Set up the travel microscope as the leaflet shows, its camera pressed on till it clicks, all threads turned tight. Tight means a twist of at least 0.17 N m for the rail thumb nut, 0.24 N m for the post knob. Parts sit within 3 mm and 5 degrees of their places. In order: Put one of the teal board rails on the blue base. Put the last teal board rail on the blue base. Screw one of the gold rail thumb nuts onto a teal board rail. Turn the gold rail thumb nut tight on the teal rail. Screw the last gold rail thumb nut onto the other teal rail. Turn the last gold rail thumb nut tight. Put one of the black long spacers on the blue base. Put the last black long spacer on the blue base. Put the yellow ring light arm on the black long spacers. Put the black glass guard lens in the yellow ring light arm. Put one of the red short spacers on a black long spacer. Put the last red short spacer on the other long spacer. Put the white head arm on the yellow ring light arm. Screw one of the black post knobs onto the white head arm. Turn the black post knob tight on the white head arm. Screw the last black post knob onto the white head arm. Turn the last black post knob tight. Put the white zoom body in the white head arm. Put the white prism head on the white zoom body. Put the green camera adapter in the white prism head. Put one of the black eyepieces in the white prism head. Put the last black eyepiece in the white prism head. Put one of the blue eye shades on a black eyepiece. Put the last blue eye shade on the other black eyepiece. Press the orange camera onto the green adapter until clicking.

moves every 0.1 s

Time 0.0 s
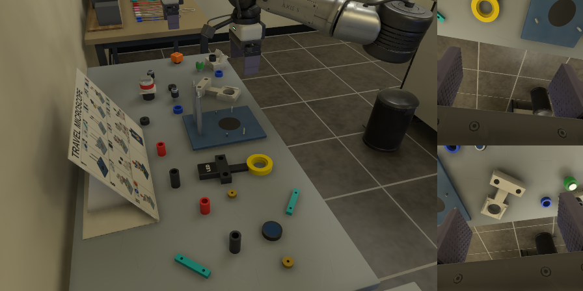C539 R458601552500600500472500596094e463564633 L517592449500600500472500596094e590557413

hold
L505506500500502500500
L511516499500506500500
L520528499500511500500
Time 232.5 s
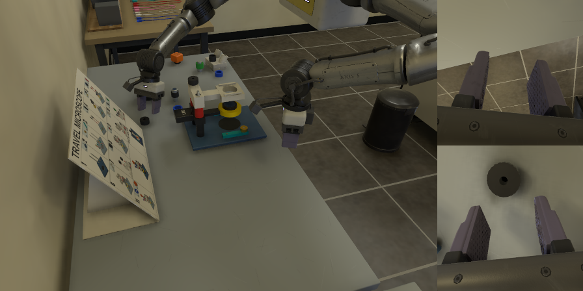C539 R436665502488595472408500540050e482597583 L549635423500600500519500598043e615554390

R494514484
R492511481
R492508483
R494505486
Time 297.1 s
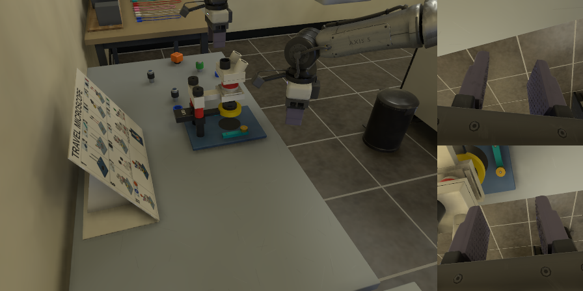C539 R499605515499600500472500596052e474566590 L549617423500600500519500598043e615535390

R490525550
R489527549e508504555
R489528548
R490528548
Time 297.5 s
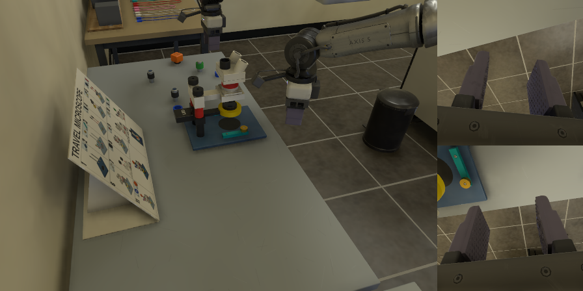C539 R494616536499600500472500596052e478568613 L549617423500600500519500598043e615535390

R491529548
R490529548
R489528548
R489528548
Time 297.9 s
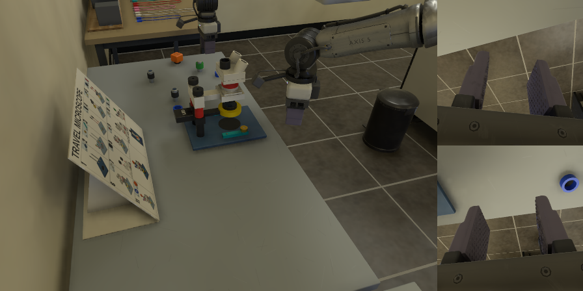C539 R490628556499600500472500596052e486569634 L549617423500600500519500598043e615535390

R490529548e521492541
R490529548
R489528548500500500500
R490528548
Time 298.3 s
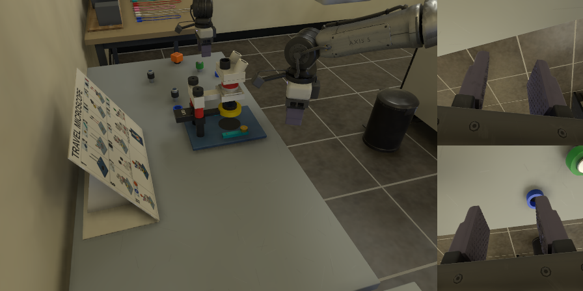C539 R485640576500600500472500596052e495566651 L549617423500600500519500598043e615535390

R491528548
R491527545
R491524541
R492520534
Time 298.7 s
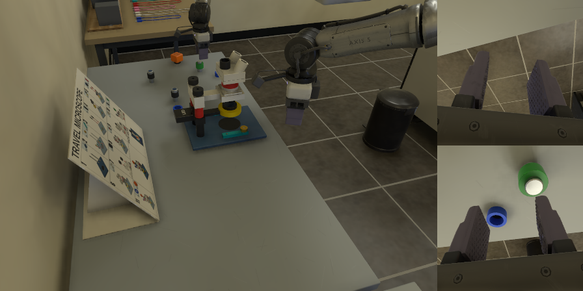C539 R481651595500600500472500596052e503563661 L549617423500600500519500598043e615535390

R494514525
R497509515
hold
R500501501
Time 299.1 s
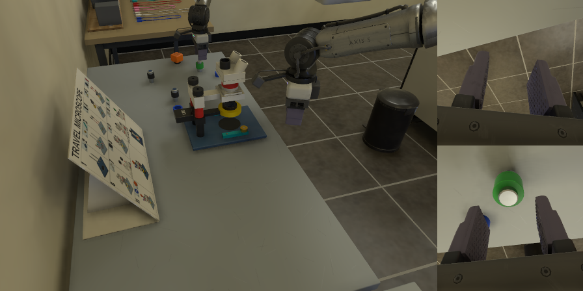C539 R480654600500600500472500596052e506563663 L549617423500600500519500598043e615535390

hold
hold
R497507499e495502495
R495515498
R495520498
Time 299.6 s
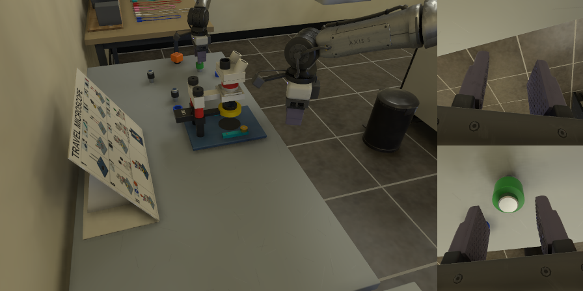C539 R479657600500600500472500596052e504564661 L549617423500600500519500598043e615535390

R498521499
R500519500
R500516500
R500509500
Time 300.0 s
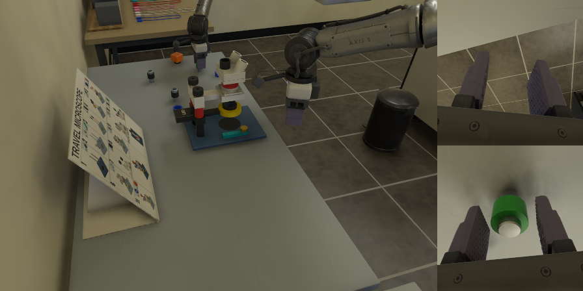C539 R479665599500600500472500596052e504568658 L549617423500600500519500598043e615535390

hold
hold
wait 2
R500500500500500500493
hold
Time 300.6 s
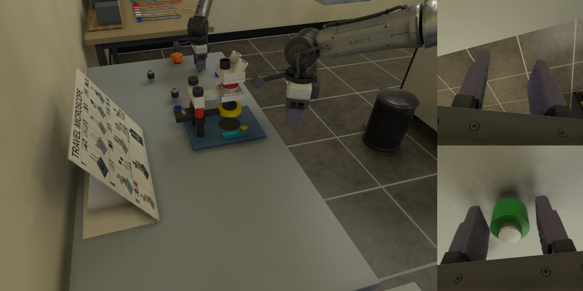C539 R479666600500600500472500596052e504569658 L549617423500600500519500598043e615535390

hold
hold
R500500500500500500493
hold
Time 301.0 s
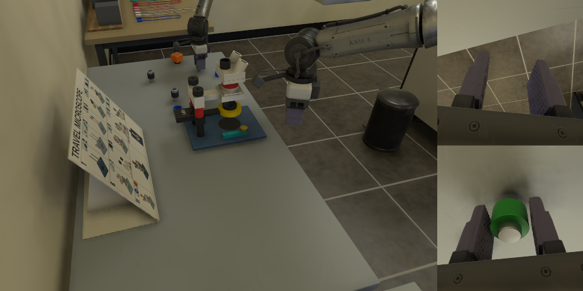C539 R479666600500600500472500596040e504569658 L549617423500600500519500598043e615535390

R500500500500500500493
hold
R500500500500500500493
hold
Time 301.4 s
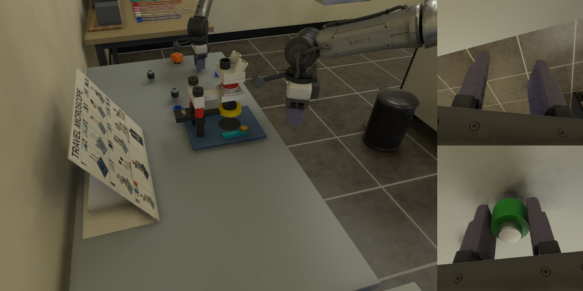C539 R479666600500600500472500596035e504569658 L549617423500600500519500598043e615535390

R500500500500500500493
R500500500500500500504
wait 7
R500488498
R501476493
R504469481
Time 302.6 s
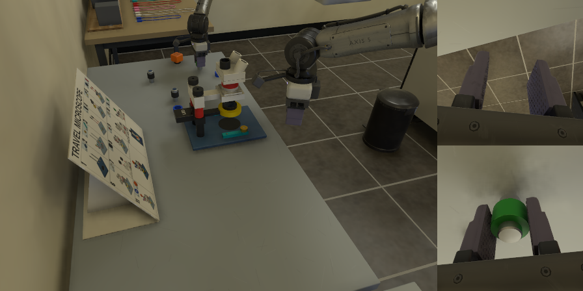C539 R479661598500600500472500596035e504567659 L549617423500600500519500598043e615535390

R507468467
R510468457e484499485
R510468455
R510469456
